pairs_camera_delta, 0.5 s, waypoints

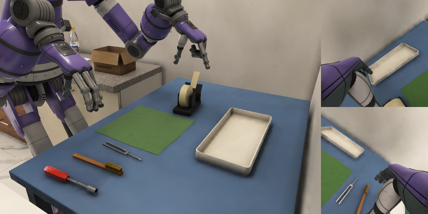R -194 -21 597, 0 91 42, 84 23 -50, 96, tips 15 -12 123, 21 106 124, 4 106 125, -13 107 122. L 104 -147 820, 0 91 42, -84 -23 49, 72, tips 15 12 123, 15 -105 124, 6 -43 76, -10 -40 68. Base. Camera 396, 0 -91 -42

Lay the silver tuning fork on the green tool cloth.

R: position x=+0 y=+0 z=+0 grip=-21 index index_x=-6 index_y=+0 index_z=+0 middle middle_x=+2 middle_y=-59 middle_z=-37 ring ring_x=+2 ring_y=-61 ring_z=-28 | L: grip=+1 thumb thumb_x=+0 thumb_y=+0 thumb_z=+0 index index_x=+0 index_y=+0 index_z=+1 middle middle_x=+0 middle_y=+0 middle_z=-1 ring ring_x=+0 ring_y=+0 ring_z=-2 | base forward=+0 left=+0 turn_left=+0.0
